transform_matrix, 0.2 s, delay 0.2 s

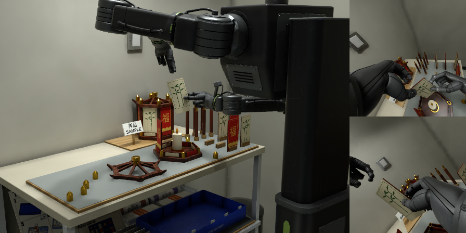R 522 -54 236, 70 71 -9, 71 -70 6, 0, tips 14 37 103, 19 49 104, 4 49 102, -8 34 55, -18 33 50. L 551 -10 343, -18 -18 -97, -81 59 4, 23, tips 13 -22 105, 20 -57 105, 5 -57 106, -8 -34 55, -18 -33 50. Base. Camera -704 883 507, 79 -57 -22, -58 -81 0
right matrix: 0.017 0.712 0.702 0.522 0.106 -0.699 0.707 -0.054 0.994 0.062 -0.088 0.236; gripper: 0.000; thumb: 0.014 0.037 0.103; index: 0.019 0.049 0.104; middle: 0.004 0.049 0.102; ring: -0.008 0.034 0.055; little: -0.018 0.033 0.050
left matrix: -0.561 -0.808 -0.179 0.551 -0.788 0.588 -0.183 -0.010 0.253 0.038 -0.967 0.343; gripper: 0.023; thumb: 0.013 -0.022 0.105; index: 0.020 -0.057 0.105; middle: 0.005 -0.057 0.106; ring: -0.008 -0.034 0.055; little: -0.018 -0.033 0.050
base: 0.000 0.000 0.000

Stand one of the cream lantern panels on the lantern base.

right matrix: 0.017 0.712 0.702 0.522 0.106 -0.700 0.707 -0.054 0.994 0.062 -0.087 0.236; thumb: 0.015 0.051 0.097; index: 0.018 0.043 0.102; middle: 0.003 0.044 0.100; ring: -0.008 0.034 0.056; little: -0.018 0.032 0.050
left matrix: -0.560 -0.808 -0.183 0.551 -0.786 0.588 -0.191 -0.020 0.262 0.037 -0.964 0.310; thumb: 0.013 -0.021 0.105; index: 0.020 -0.057 0.106; middle: 0.005 -0.058 0.106
